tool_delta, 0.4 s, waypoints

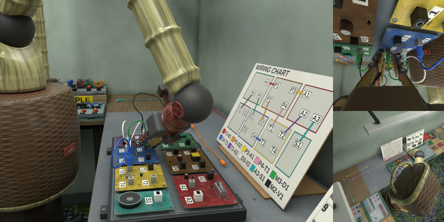R -50 283 736, -38 57 73, -89 0 -46, 21. Base. Camera 1160, 0 26 97, 100 -1 0

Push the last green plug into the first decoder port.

R500500502500500500490 B500500500
